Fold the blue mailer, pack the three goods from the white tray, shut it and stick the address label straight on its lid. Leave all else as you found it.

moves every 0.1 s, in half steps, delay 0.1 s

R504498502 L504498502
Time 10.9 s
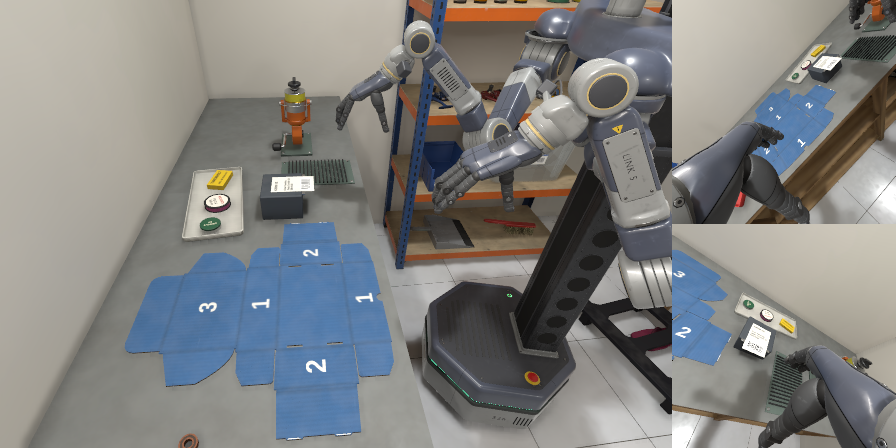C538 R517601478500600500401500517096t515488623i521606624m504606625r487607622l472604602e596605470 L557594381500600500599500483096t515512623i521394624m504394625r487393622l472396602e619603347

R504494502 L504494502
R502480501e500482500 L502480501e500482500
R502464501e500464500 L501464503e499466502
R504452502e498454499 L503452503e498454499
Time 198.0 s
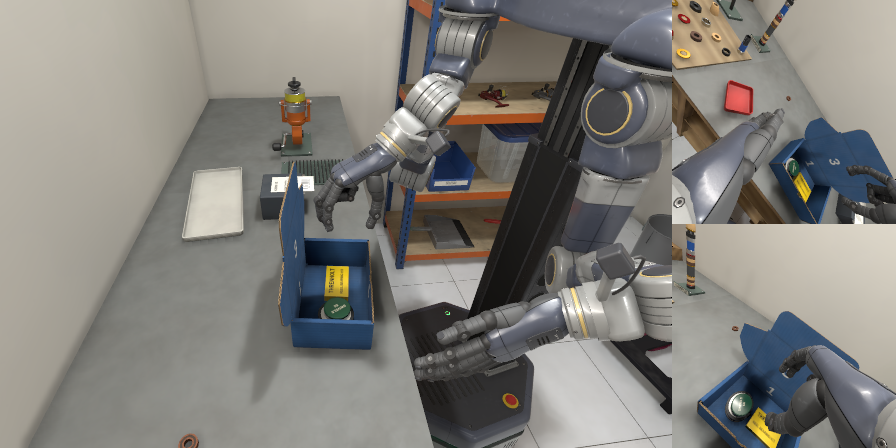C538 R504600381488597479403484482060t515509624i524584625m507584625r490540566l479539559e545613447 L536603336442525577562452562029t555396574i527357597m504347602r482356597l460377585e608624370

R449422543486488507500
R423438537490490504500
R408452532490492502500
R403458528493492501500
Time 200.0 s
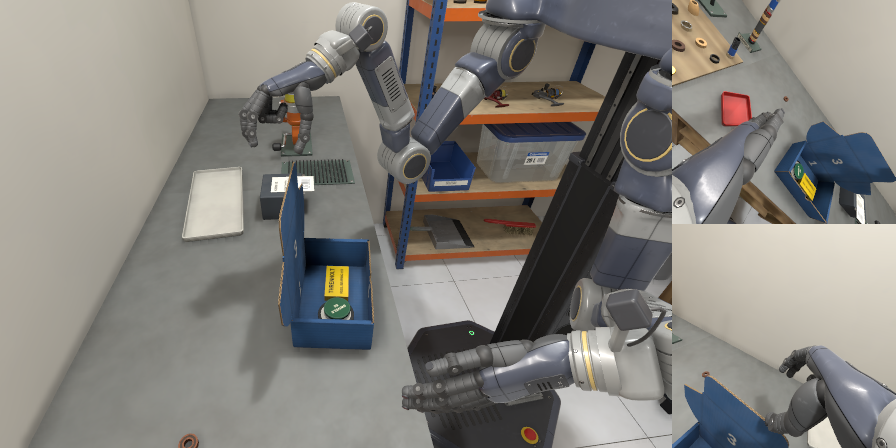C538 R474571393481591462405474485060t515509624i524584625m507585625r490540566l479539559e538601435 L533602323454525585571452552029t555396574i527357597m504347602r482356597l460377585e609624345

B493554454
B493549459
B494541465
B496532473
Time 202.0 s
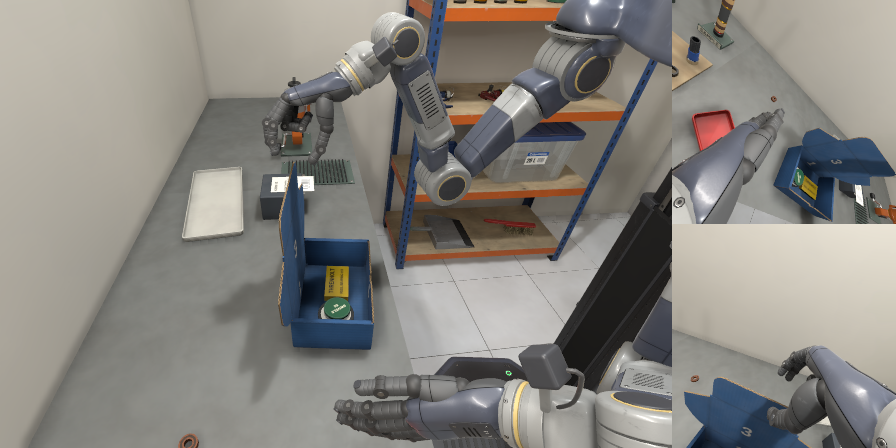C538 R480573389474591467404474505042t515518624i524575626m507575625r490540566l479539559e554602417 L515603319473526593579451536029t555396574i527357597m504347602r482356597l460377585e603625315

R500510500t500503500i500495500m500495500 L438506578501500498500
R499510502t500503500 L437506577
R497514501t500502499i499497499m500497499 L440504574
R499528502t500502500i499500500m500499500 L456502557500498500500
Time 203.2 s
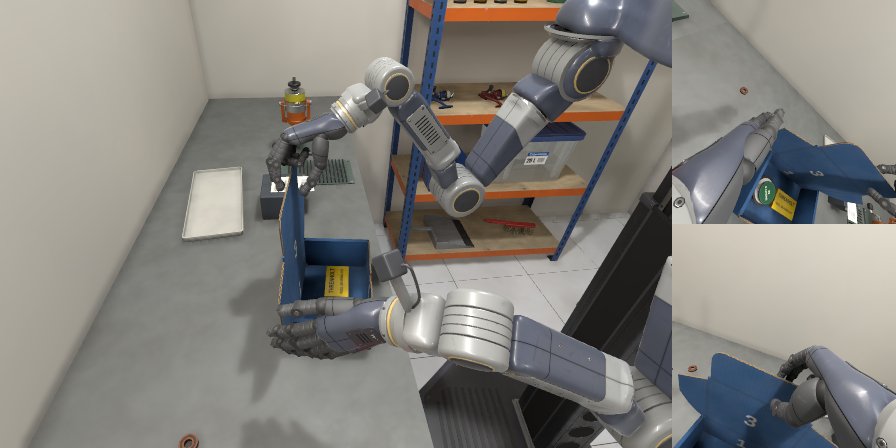C538 R479589389474591467404474505026t515527624i524568625m507568625r490540566l479539559e564611420 L493605345474526593579450536029t555396574i527357597m504347602r482356597l460377585e594622305

Ri500495500
Rt500505500i500495500m500495500
Rt500505500i500495500m500495500
Rt500504500i500495500m500495500
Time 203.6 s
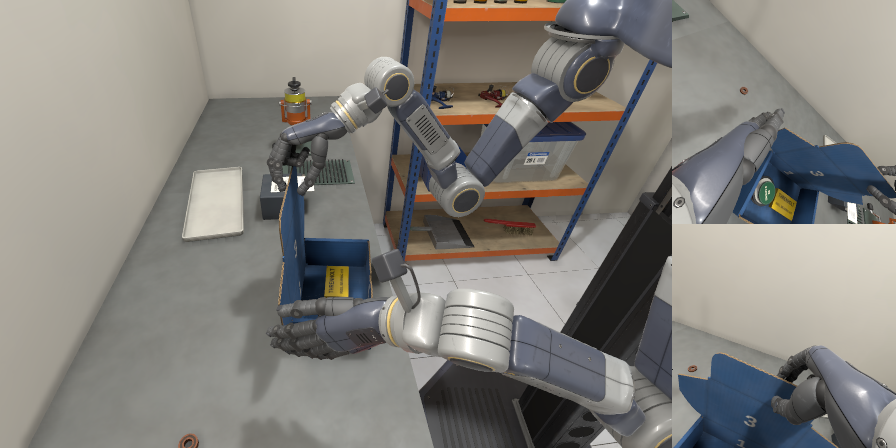C538 R479589389474591467403474505017t515531625i524563625m507563625r490540566l479539559e564611419 L493606345474526593579450536029t555396574i527357597m504347602r482356597l460377585e594622305

Rt500505500i500495500m500495500
Rt499505500i500495500m500495500
Rt499505500i500494500m500495500
Rt500505500i500494500m500495500
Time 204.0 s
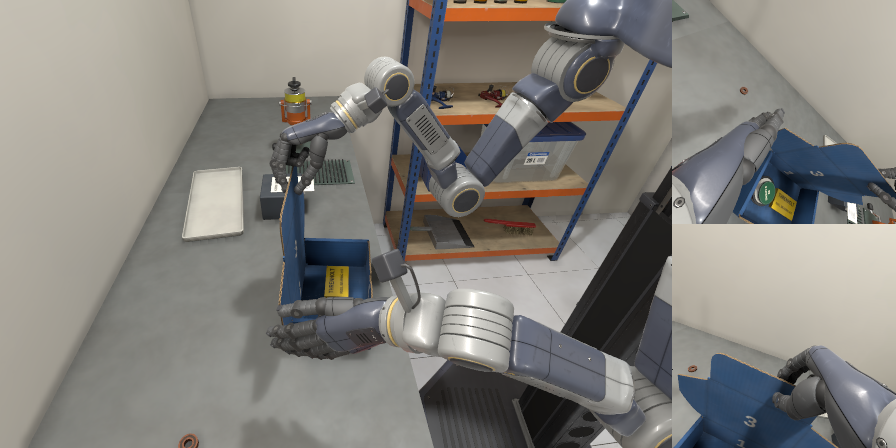C538 R479589389474591467403474505005t515537625i524557626m507557625r490540566l479539559e564611419 L493606345474526593579450536029t555396574i527357597m504347602r482356597l460377585e594622305

Rt500501500i500499500m500495500
Rt501508497i499496498m499498498
Rt502516493i498492496m499496496r500500497l500500498
Rt502522491i497490496m499493496
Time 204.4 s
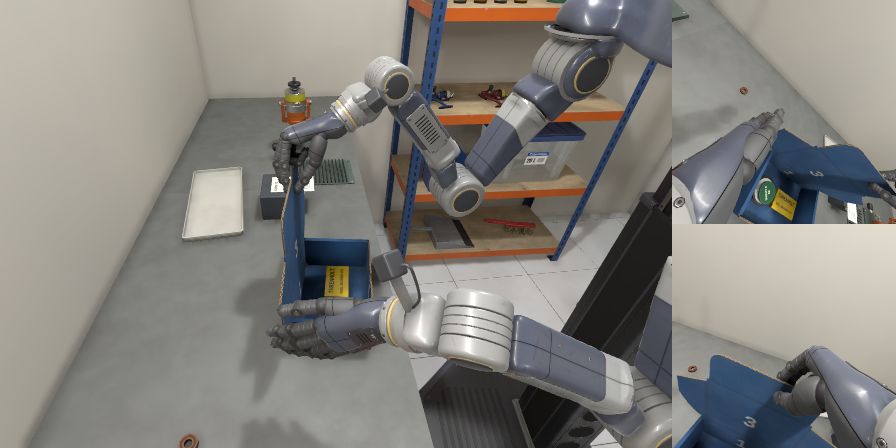C538 R479589389474591467404474505000t515538625i524554626m506553626r490540566l479539559e564611419 L493605345474526593579450536029t555396574i527357597m504347602r482356597l460377585e594622305

Rt502519492i497490496m500492496r500500497l501500497
Rr500500497
Ri498489496r500500497l501501498
Rr500500497l500500498
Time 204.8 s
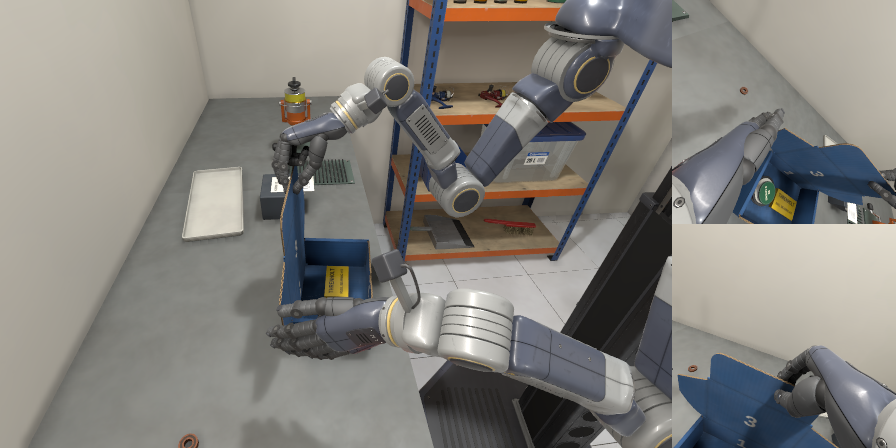C538 R479589389474591467403474505000t515541624i524554626m507553625r490540562l479539556e564611419 L493606345474526593579450536029t555396574i527357597m504347602r482356597l460377585e594622305

hold
Rr500501497l500500498e495498522
Re491496542
Re489494547
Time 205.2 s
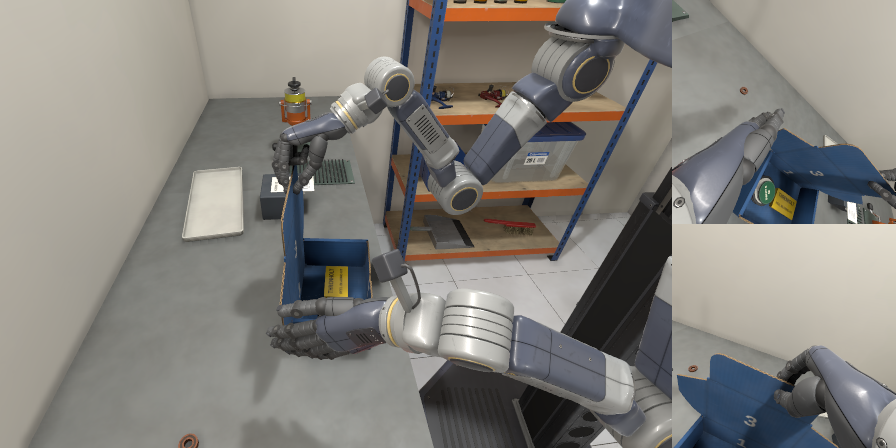C538 R479589389474591467403474505000t515541624i524554626m507553625r491540558l479539553e563611421 L493605345474526593579450536029t555396574i527357597m504347602r482356597l460377585e594622305

Rr499501499l500501499e488492549
Re487490551
Re487486551
Rr500501499l500501499e487484551
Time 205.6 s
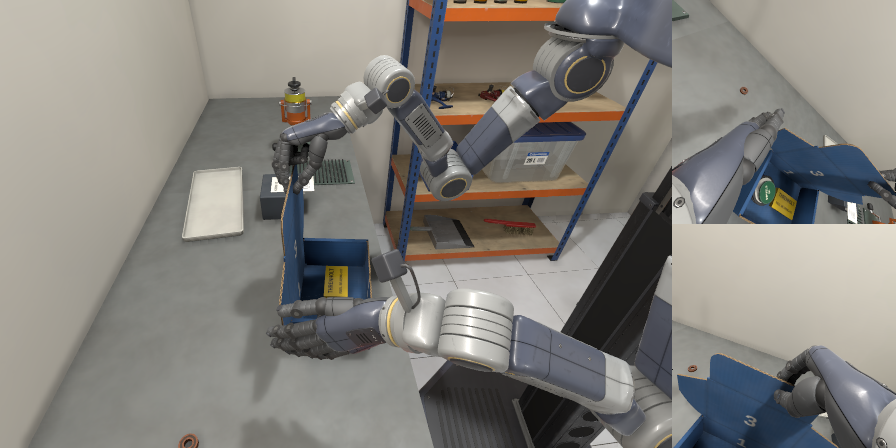C538 R479589389474591467403474505000t515541624i524554626m507553625r490541557l478541552e561609432 L493606345474526593579450536029t555396574i527357597m504347602r482356597l460377585e594622305

Re487480551
Re489478552
Re489474552
R508498501500500504500e497482547
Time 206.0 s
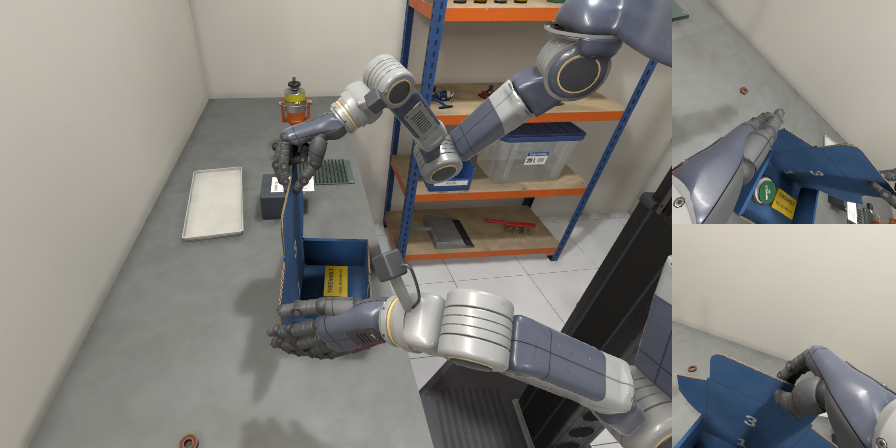C538 R479589389474591467404474505000t515541624i524554626m507553625r490542556l478541551e558605444 L493605345474526593579450536029t555396574i527357597m504347602r482356597l460377585e594622305

R529502499500500515500e528514527
R544504499501500529500e557544509
R540506498501500533500e573554496
R531508498502500536500e583554488
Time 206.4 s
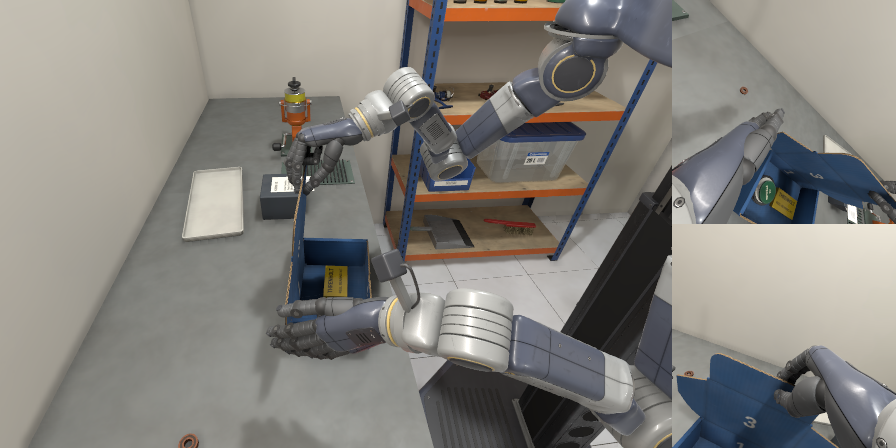C538 R485590389461586468409460505000t516541624i524554626m507553625r490542556l478541551e564608450 L493606345474526593579450536029t555396574i527357597m504347602r482356597l460377585e595622305

R526512500502500536500
R522516499502500536500
R518520499502500536500
R518524499502500536500
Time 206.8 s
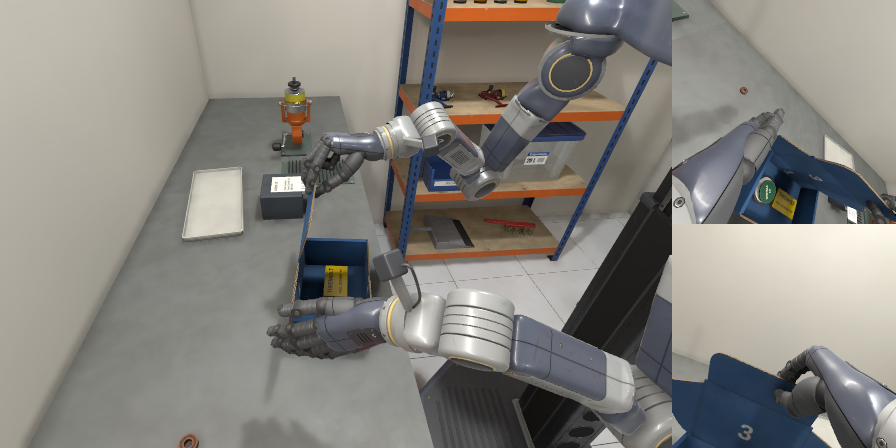C538 R489591389438572468423436504000t516541624i525555626m507554625r490542556l478541551e584619446 L494605345474526593579450536029t555396574i527357597m504347602r482356597l460377585e595622305

R516528498504500536500t500516493i497487494m498492496r500501499
R512534498505500535500
R508538497503500534500
R503542497501500533500
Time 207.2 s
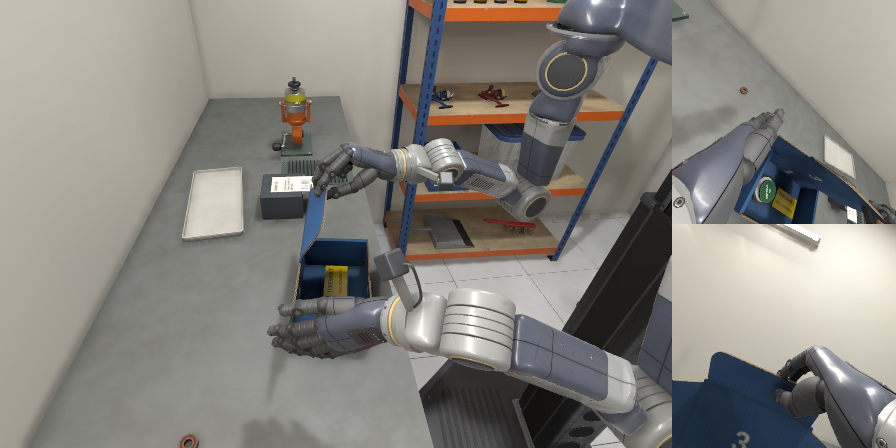C538 R492593389420552469444417503000t516542623i525556626m506554625r490543556l478541551e609625432 L494605345474526593579450536029t555396574i527357597m504347602r482356597l460377585e594622305

R501546498501500533500
R501548498504500532500e528494475
R500544500503500534500
R500540500503500534500
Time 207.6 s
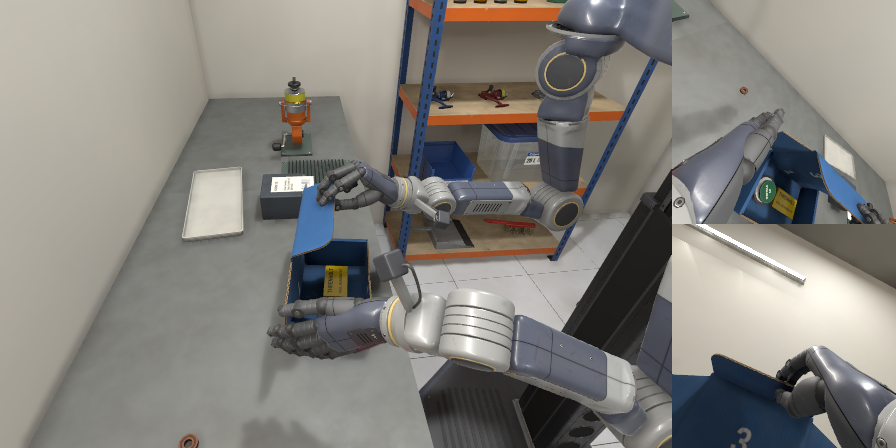C538 R493598388409529470469405502000t515542623i525554625m506554625r490543555l478541551e621623421 L494605345474526593579450536029t555396574i527357597m504347602r482356597l460377585e594622305

R500538500503500534500
R498534499503498534500
R496532498503498534500
R496528500503500529500
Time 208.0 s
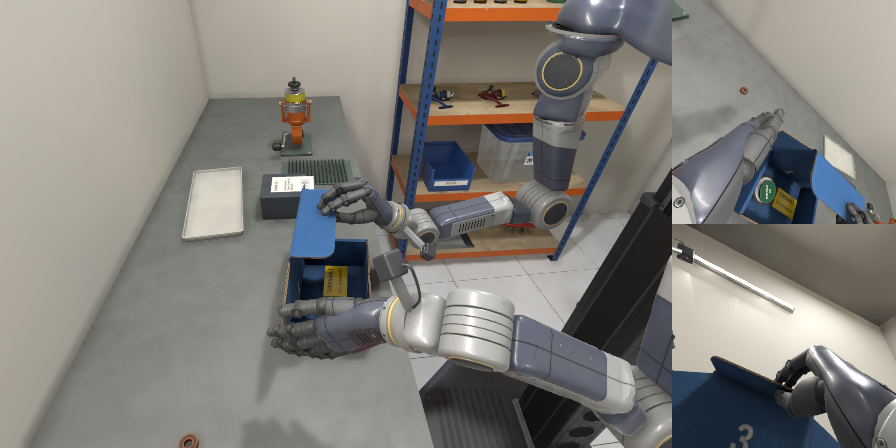C538 R493603388405503470497400501000t515541623i525553625m506554625r490543555l478541551e617624424 L493605345474526593579450537029t555396574i527357597m504347602r482356597l460377585e594622305

R496518505503502514500
R496510505501502503500
R498506504
hold
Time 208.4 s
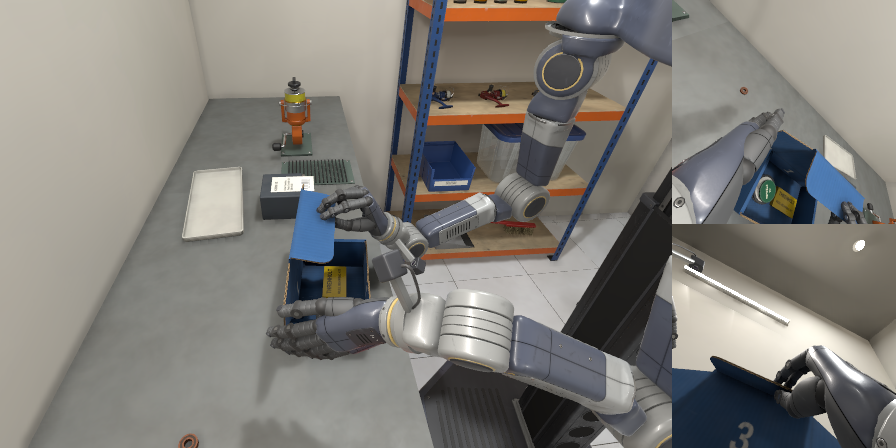C538 R493605388405492470508400500000t515541623i525553625m506554625r490543555l478541551e609625433 L493605345474526593579450537029t555396574i527357597m504347602r482356597l460377585e594622305

R499502502501500492500t501511496i497493497m500494497
R500488500500500478500t500503499i499498499m500498499
R502474501499500467500t500499500i500501500m500501500
R501468503499502462500t500498500i501502500m500503500
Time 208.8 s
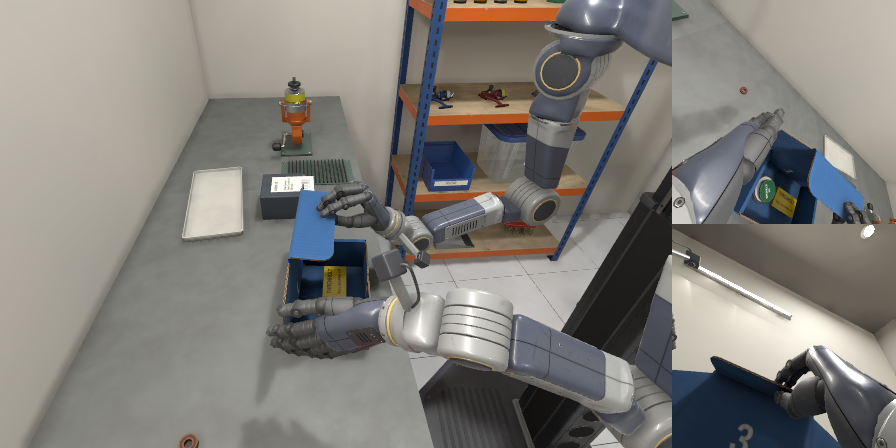C538 R493603388405502469498400501000t514540624i525554625m506555625r490543555l478541551e613625428 L493606345474526593579450536029t555396574i527357597m504347602r482356597l460377585e594622305

R501468503499502462500t500497500i501503500m500504500
R500470504499500462500t500495500i500505500m500505500r500500501l500500501
R507470505497500466500t500487501i500513500m500511501r500499504
R530468506495500472500i498515499m500510500r500497505l501498505
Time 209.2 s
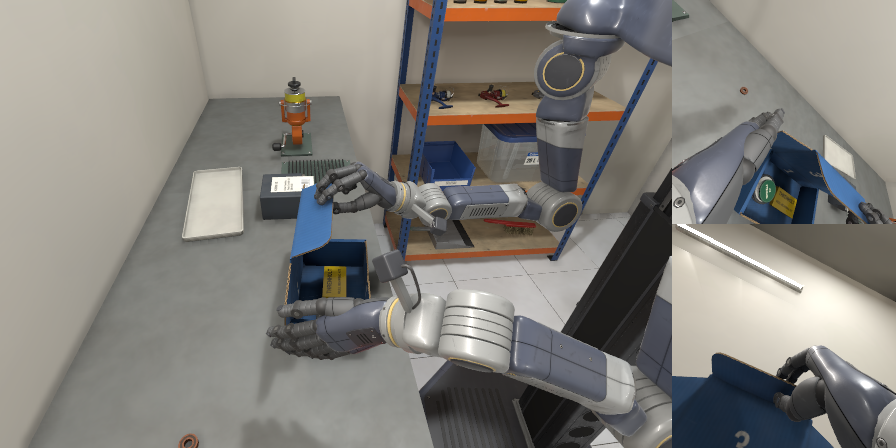C538 R493597388409528470470405502009t514535624i526560625m506560625r490543556l478541552e620623421 L493606345474526593579450536029t555396574i527357597m504347602r482356597l460377585e594622305

R550466510491500476500i498508500m500507500r500498506l500499503
R546476515483500478500t501496500i499501500r500499503l501498504
R529494523478500475500r500500502l501498503
R519506528473500476500r500500502l501499503
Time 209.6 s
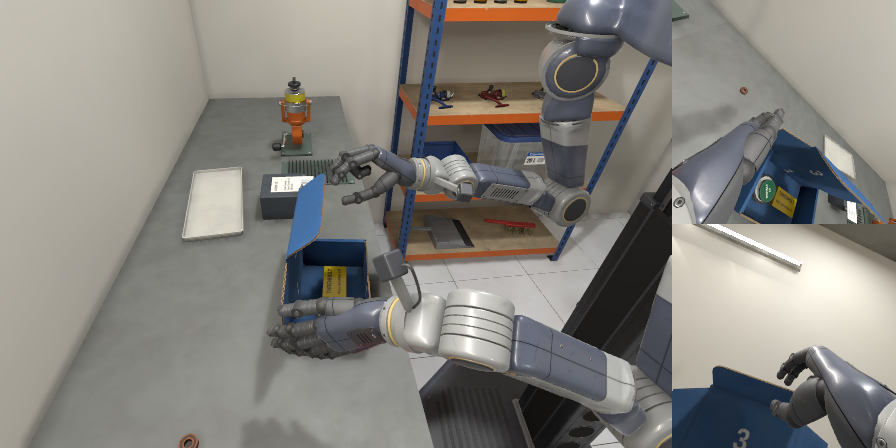C538 R502592391416542466452413511029t515525625i524570625m506569625r490540562l479539556e626622424 L494605345474526593579450536029t555396574i527357597m504347602r482356597l460377585e594622305

R516508529472500475500r500500502
R517508531472502475500r500500502
R518508529473502476500r500500502l500500501
R516508529473500476500
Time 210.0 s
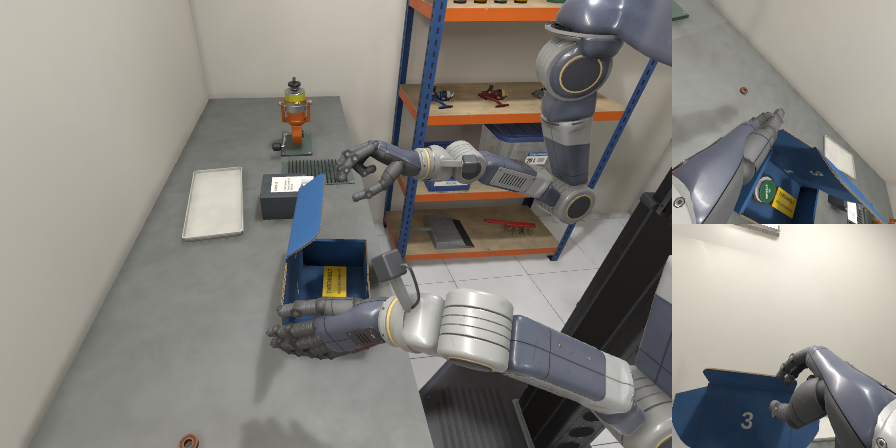C538 R505594397425549456436428529030t515524625i524569625m506569625r490540565l479539559e630621426 L493606345474526593579450536029t555396574i527357597m504347602r482356597l460377585e594622305

R512508529472500475500
R508510527472502475500
R504510526473502476500
R500510526473500476500
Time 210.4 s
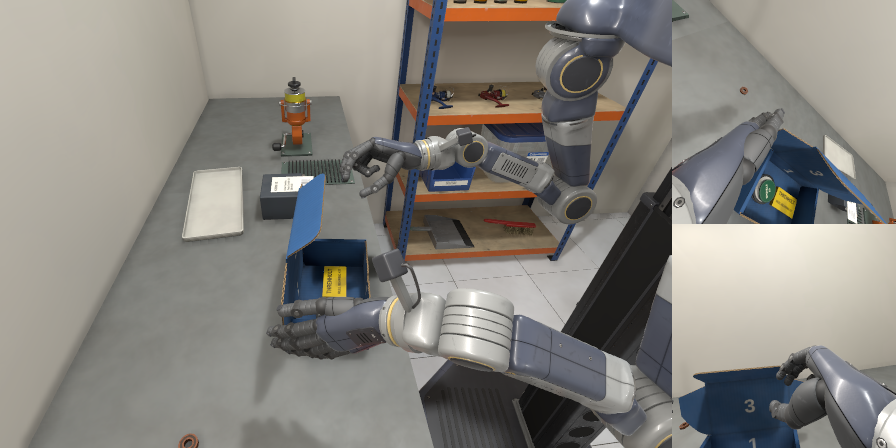C538 R508597402434552446425450543030t515524625i524569625m506569625r490540566l479539559e630621425 L493605345474526593579450536029t555396574i527357597m504347602r482356597l460377585e594622305

R498508525471500477500
R496508524471502477500
R492510523473500476500
R489512521473500476500
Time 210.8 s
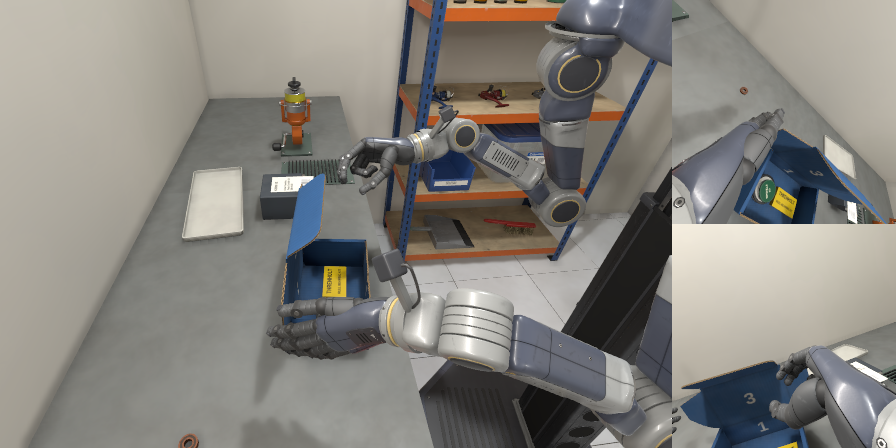C538 R507599407444550434418475551030t515524625i524569625m506569625r490540566l479539559e625623425 L493605345474526593579450537029t555396574i527357597m504347602r482356597l460377585e594622305

R487512521472500475500
R484510522472502475500
R482510521473502476500
R483512519473500476500
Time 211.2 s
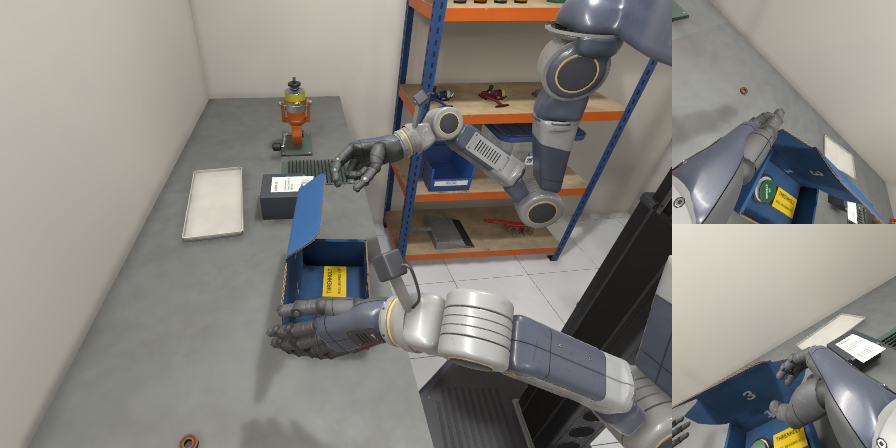C538 R504601411453545424416503554030t515524625i524569625m506569625r490540566l479539559e615624426 L493605345474526593579450537029t555396574i527357597m504347602r482356597l460377585e594622305

R483512519472500475500
R483512519472500475500
R483512519473500476500
R485512520473500476500
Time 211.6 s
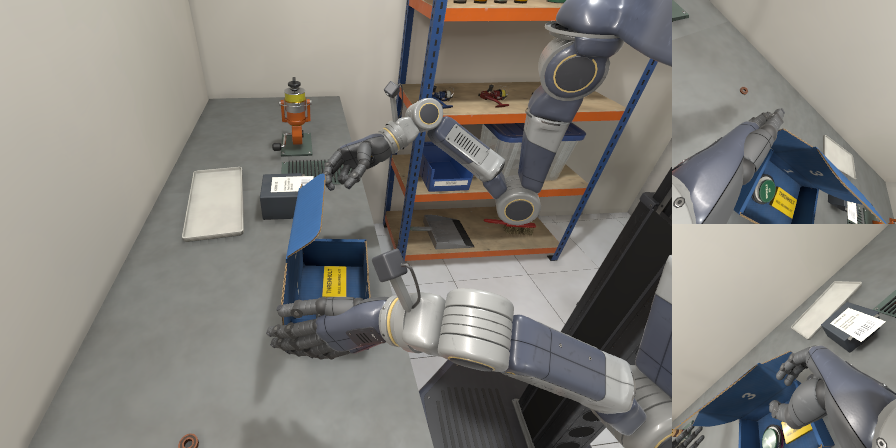C538 R500604415461536415419531550030t515524625i524569625m506569625r490540566l479539559e605625430 L493605345474526593579450537029t555396574i527357597m504347602r482356597l460377585e594622305

R485510520473502476500
R490506513481502483500
R496502505492500492500
hold
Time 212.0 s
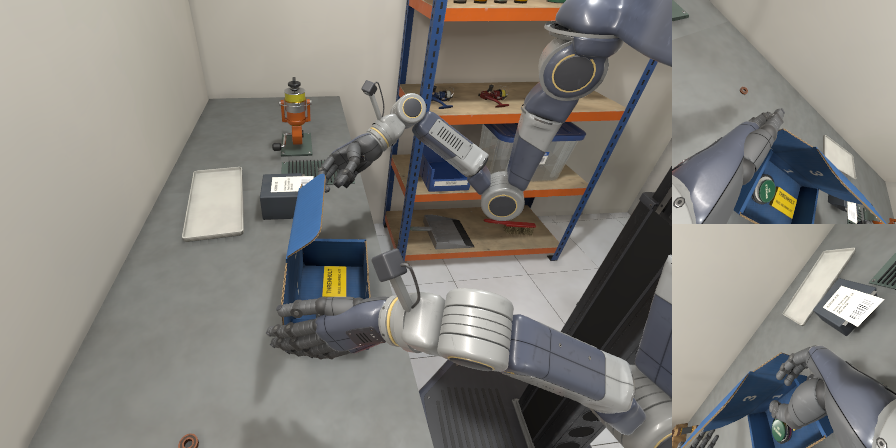C538 R497606418465527410426550544030t515524625i524569625m506569625r490540566l479539559e597624433 L493606345474526593579450537029t555396574i527357597m504347602r482356597l460377585e594622305

hold
hold
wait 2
R503502499
hold
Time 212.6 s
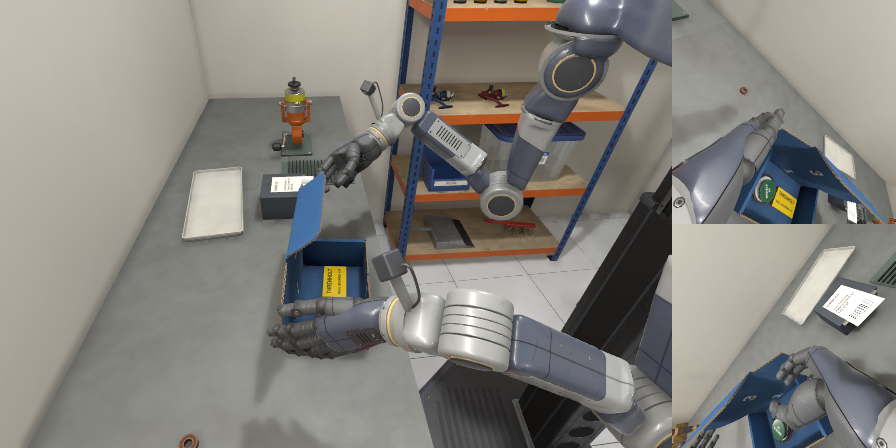C538 R497606418465527410426551544030t515524625i524569625m506569625r490540566l479539559e597624433 L493605345474526593579450536029t555396574i527357597m504347602r482356597l460377585e595622305

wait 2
Rt508503500i500507501m500502501
Rt532518496i501526499m500517504r500497508l500500502
Rt548538482i502550490m500540502r497515541l499503521
Rt541554466i502556478m499568485r492563552l491530543
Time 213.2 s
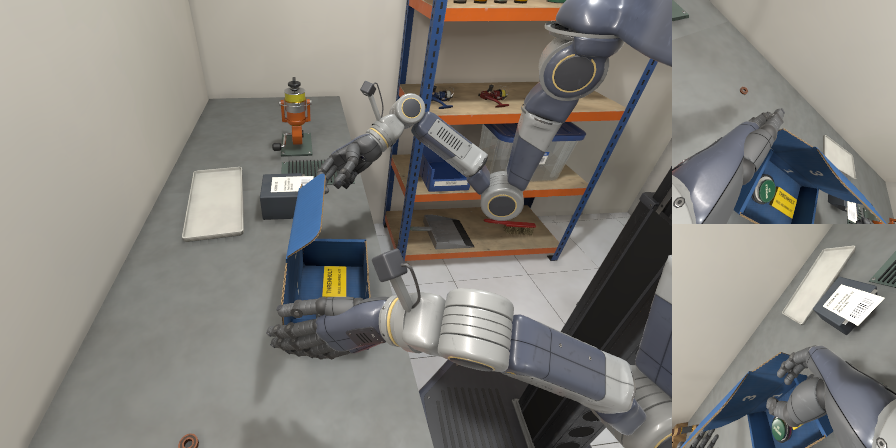C538 R497606418465527410426551544033t528529625i524580626m506575627r490539568l479538560e597624433 L493605345474526593579450537029t555396574i527357597m504347602r482356597l460377585e594622305

Rt512558457i501539480m498562475r493597525l481573529
Rt489544466i501523482r496581493l482577502
Rt491521482i500510491m499513488l490550483
Rt494507494i500506494m500505495l499517487
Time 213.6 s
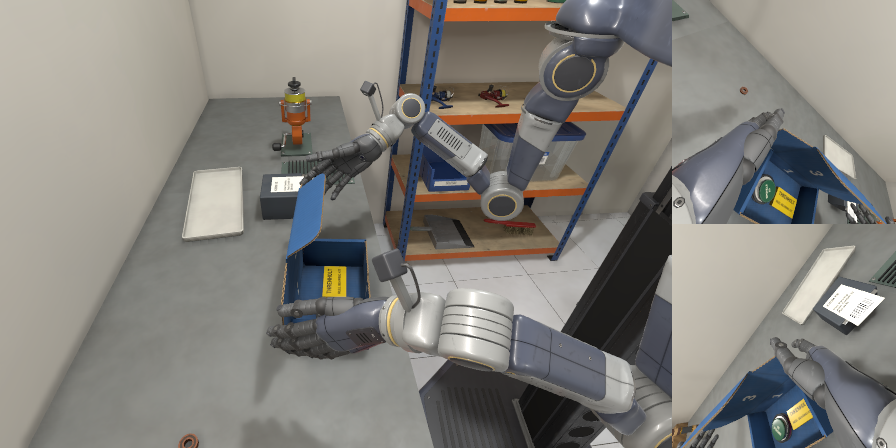C538 R497606418465527410426551544032t565595580i527637603m505648607r483628612l462605599e597624433 L493605345474526593579450537029t555396574i527357597m504347602r482356597l460377585e594622305

Rt496503499m500503497r499508492l500505495
R471504496498500504500 L473504506
R428510491499498506500 L433510515500498504500
R404514485501498507500r500502498 L407514519501498509500
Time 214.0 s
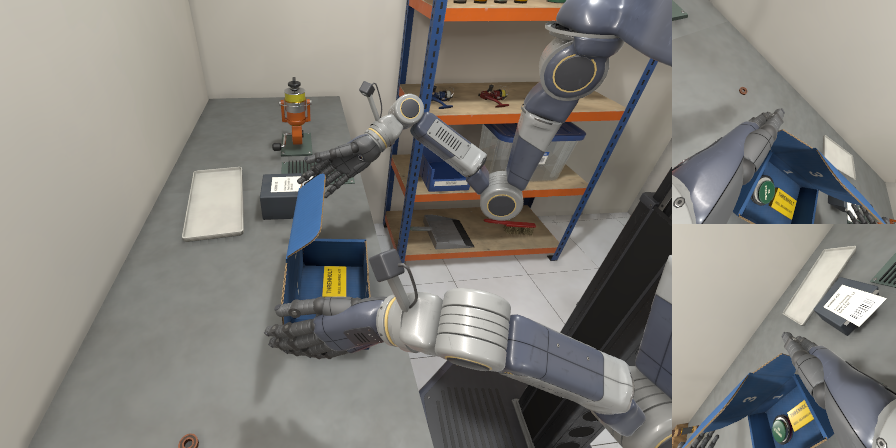C538 R494606418465526410425550544030t557603574i527643597m504653602r482643599l460623585e595624433 L491606346474526593579450536029t555396574i527357597m504347602r482356597l460377585e593621303

R402514486501500509500t501500500 L405514518501498509500
R432508491 L436508512
R477502497t499500500 L478500506501498503500
Rt497501500
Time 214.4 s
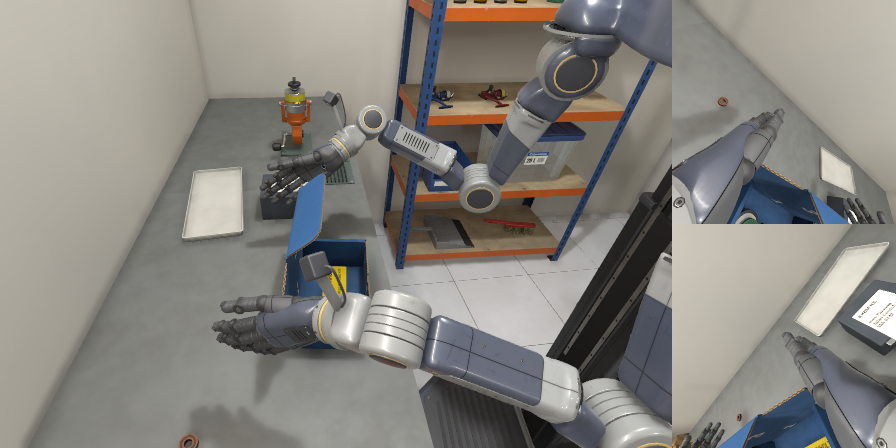C538 R474609415465524410422546542030t558603574i527643597m504654602r482645597l460623585e583621437 L472609349472525593581454537029t555396574i527357597m504347602r482356597l460377585e580617297

R506496501t496501500
Rt499501500
R497500486 L500502515
R497500466 L500502535
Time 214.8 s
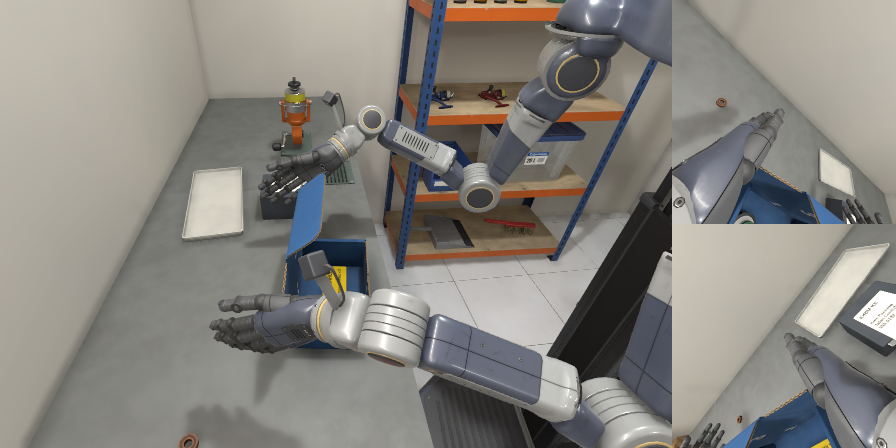C538 R475609415464524410422546543029t554604574i527643597m504654602r482645597l460623585e583621437 L472608349471524593581454537029t555396574i527357597m504347602r482356597l460377585e580617297

R500498463 L503498538e492500503
R503498473 L506498527e494498499
R508500482 L510498517
R513502490 L515502511
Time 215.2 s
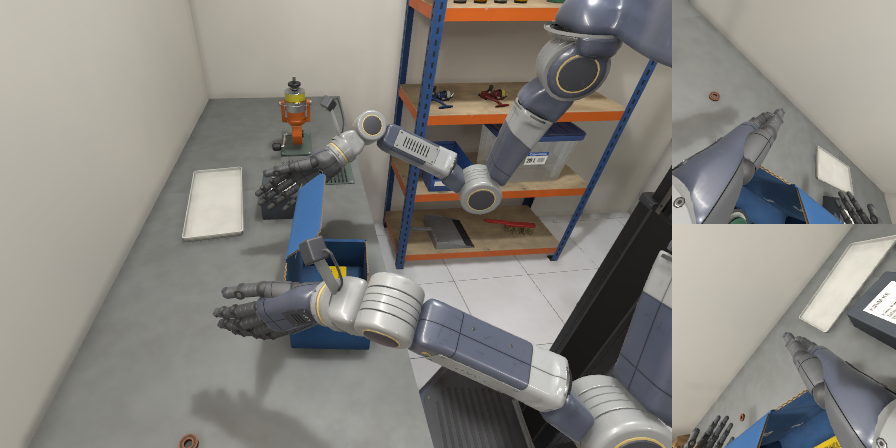C538 R474609408464524410422546543029t556604574i527643597m504654602r482645597l460623585e583621435 L472609356471524593581454537029t555396574i527357597m504347602r482356597l460377585e578617298

R518504494 L518504508
R522504494 L522504505
R525502491l500501499 L525502507l500500501
R528500490 L529502508
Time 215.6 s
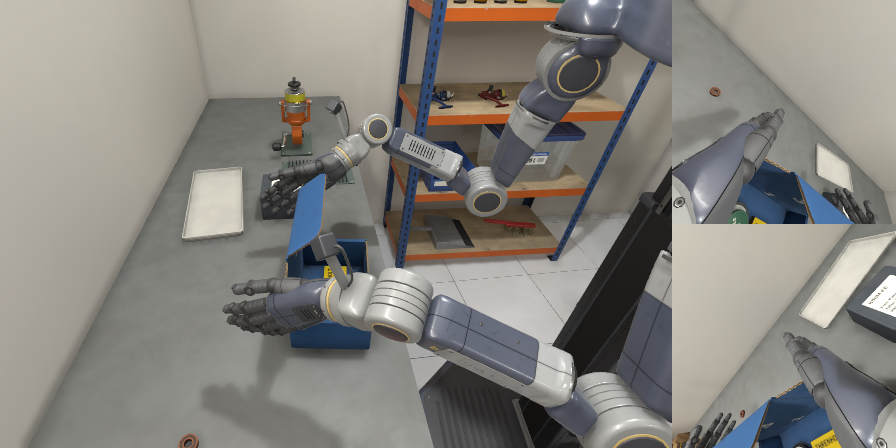C538 R477610406464525410422546543029t556604574i527643597m504654602r482645597l460623585e587622434 L476610358471524593581454537029t555396574i527357597m504347602r482356597l461377585e581618300

R530500485l500500499 L531500513500498500500l499501501
R532498481497502501500 L533498520l499502502
R529496473497504501500l500499501 L532498527503496499500l500504504
R525496467498506499500l500499502 L531496530503492499500l501504504
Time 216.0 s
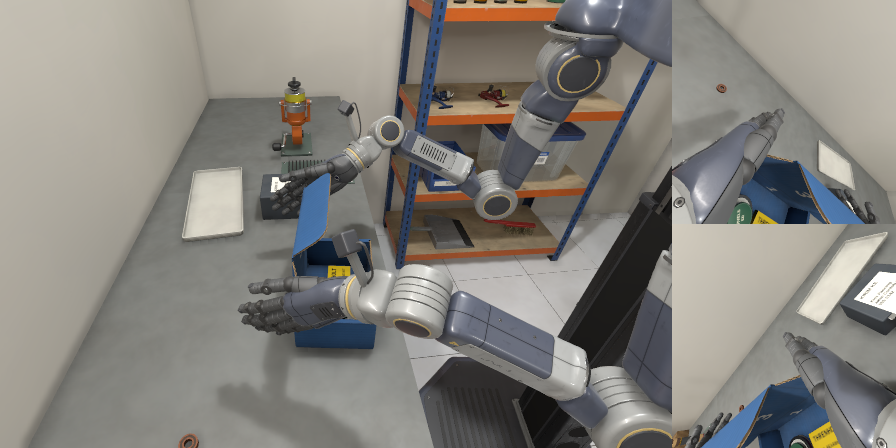C538 R483610405463525411423545545029t556604574i527643597m504654602r482645597l460625582e593623432 L481610359470525592580455539029t555396574i527357597m504347602r482356597l460377586e587621304

R522496464498508499500l501497504 L524496534502492501500l500499498
R518496464499508502500 L520496535502492501500l499496495
R512498462499510502500 L515498537503490499500l499496494
R506500461498512499500l500498502 L510500539503488499500l499498496
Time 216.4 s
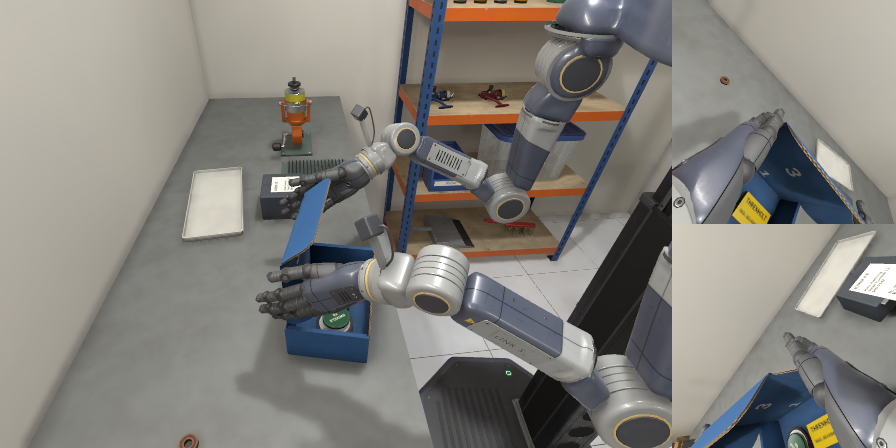C538 R488610398458525413426545549029t556604574i527643597m504654602r482645597l460623585e598624431 L486609365464525590578455544029t555396574i527357597m504347602r482356597l460379588e592623310

R500496459497512501500 L506502542502488501500t502501501l500499497
R497496466499512502500 L500500535500488500500t502501501l499499496
R497496477500510500500l501498502 L501500524503492499500t501501501
L501500513502496501500t499500502
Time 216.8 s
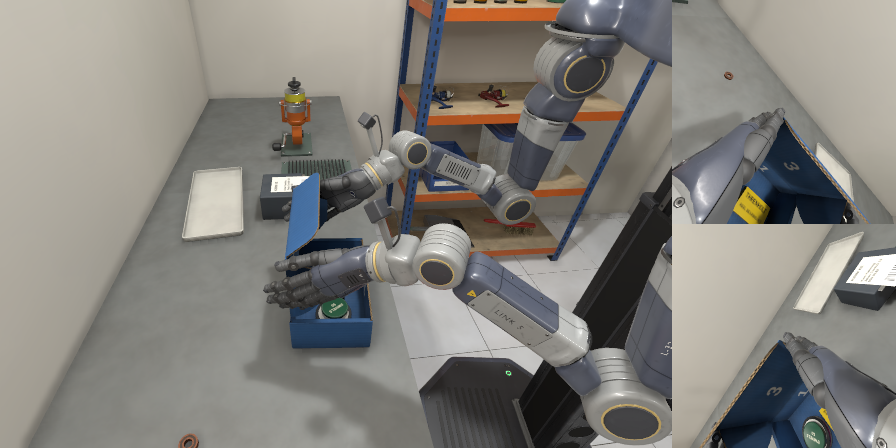C538 R487610391449525417431545556029t556604574i527643597m504654602r482645597l459623584e600625430 L487609372455525586573455551029t557396573i527357597m504347602r482356597l461376584e591623312

Rt500499502r500499501l502498503 L502500510l499501499
R503498493l502497503 Lt498500502l499501501
Rr500498502l502498503 Lt499501502
Rt501498502 Lt499501503l500501502
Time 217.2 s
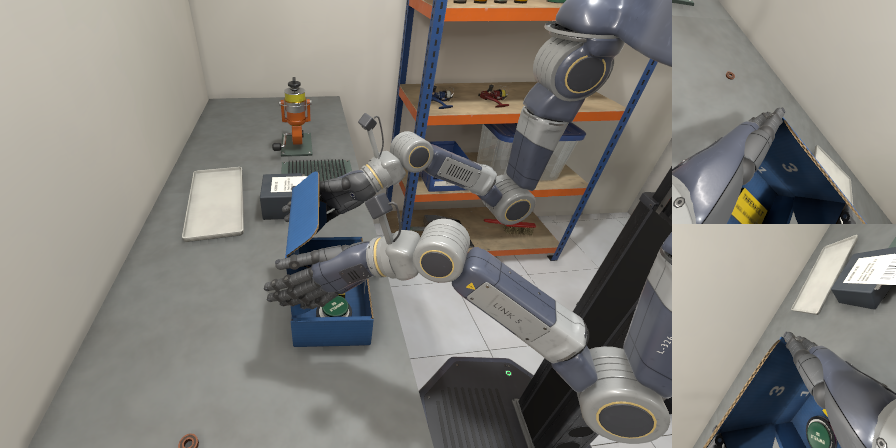C538 R487610391447525419433546558029t556605573i527643597m504654602r482646596l460622585e599625430 L486609372452524585572455553029t557396573i527357597m504347602r482356597l459376581e591623312

Rr500498502 Ll500501502e499502513
Rt501498503 Lt498501503l501501503e503504523
Rt500498503r500498503l501499501 Le504502521
Rr500498503 Lt499501503l501502503e503502519
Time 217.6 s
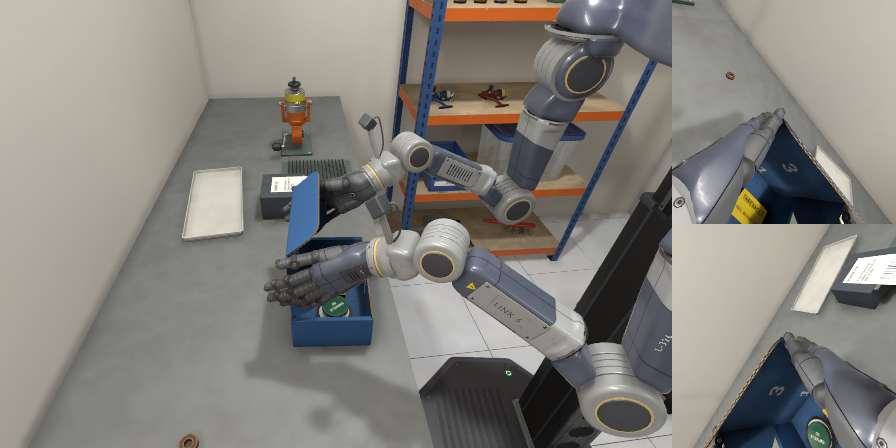C538 R487610391447525419433546558029t556604574i527643597m504654602r482645597l460622586e599625430 L486609372452524585572455553029t556396574i527357597m504347602r482356597l459376582e592624315

Lt498501503l501503504e503502519
Lt499501503l500501502e503502519
Rt500499503l501500501 Lt497501503l500502502
Ll500503503e502500516
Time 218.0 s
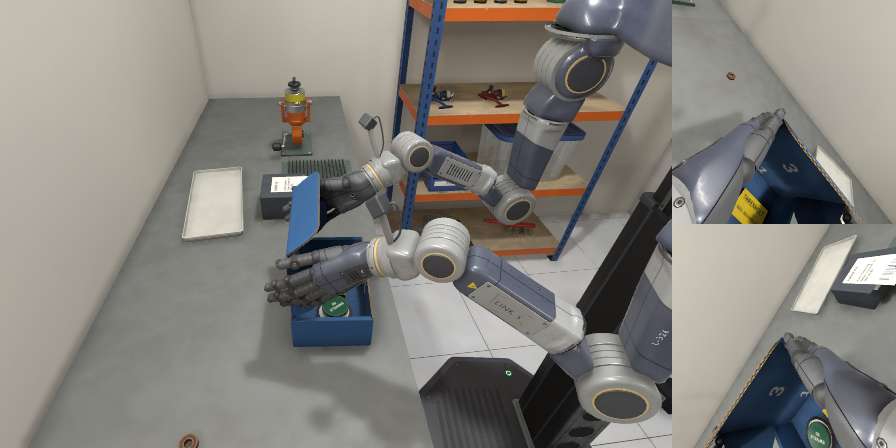C538 R487610391447525419433546558029t555604574i527643597m504654602r482645597l460622586e599625430 L486609372452525584571455554030t557397575i527357597m504347602r482356597l460376583e594624319

R502500490499496502500l501500501 L504502510t496500503
R507504488500496504500t501498503 L508506512501504503500t497500502l501502503
R513508486500496511500t501498502 L512512514501504509500t499501502
R520514484500496520500t502498502 L521518513501504518500
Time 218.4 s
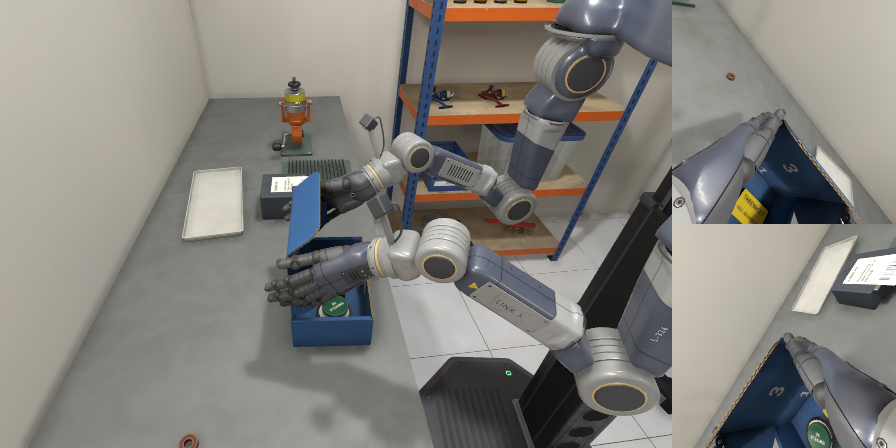C538 R487610391447524419432545558029t556604574i527643597m504654602r482645597l461623586e601625430 L487609372452524584572456554030t556397575i527357597m504347602r482356597l460376584e595625321

R526520485502496525500t500498503l499500500 L528522512501504524500t497500502l500503503
R528520486503496528500l499500499 L528522510499504528500t495500503l500503504
R528522486505496530500 L528524510500504530500
R530524485503496534500 L528528510502504531500t494500503l499503503
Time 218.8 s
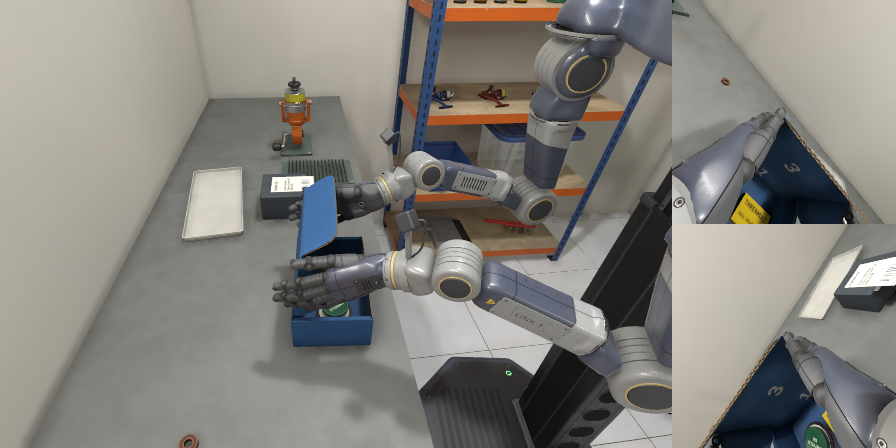C538 R492613391443516419425531559029t556604573i527643597m504654602r483645598l461622586e613625429 L491612372449517584579471554030t558397574i527357597m504347602r482356597l461377585e608625322

R530524485504496532500t500497505l499501498 L528530510500504530500t494500503l499502502
R522520485505496524500t500497505l499501497 L522524509500502522500t494500503
R513514486504496515500l499501496 L513518510501502513500l499502502
R510514487502496510500t500497506r500499500l499502495 L511516511501504509500
